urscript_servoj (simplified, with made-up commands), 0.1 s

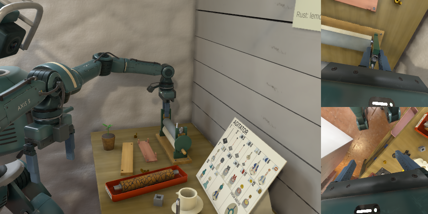R joints 105 27 -79 126 111 -96 102, 283 -58 276, 0 0 -100, 0 100 0, 110. L joints 64 101 -79 60 102 -80 -2, 225 746 132, 0 0 -100, -64 77 0, 22. Torso joints 248. Base. Camera 809 -575 675, -40 86 -33, 91 42 1
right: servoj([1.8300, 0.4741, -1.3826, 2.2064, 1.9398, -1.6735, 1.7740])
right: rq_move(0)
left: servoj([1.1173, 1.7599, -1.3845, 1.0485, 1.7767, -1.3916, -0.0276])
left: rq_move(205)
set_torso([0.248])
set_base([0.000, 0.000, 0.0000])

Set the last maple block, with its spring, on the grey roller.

right: servoj([1.8304, 0.4727, -1.3825, 2.2051, 1.9404, -1.6741, 1.7741])
left: servoj([1.1164, 1.7596, -1.3893, 1.0493, 1.7795, -1.3863, -0.0274])
left: rq_move(119)
set_base([0.000, 0.000, 0.0004])
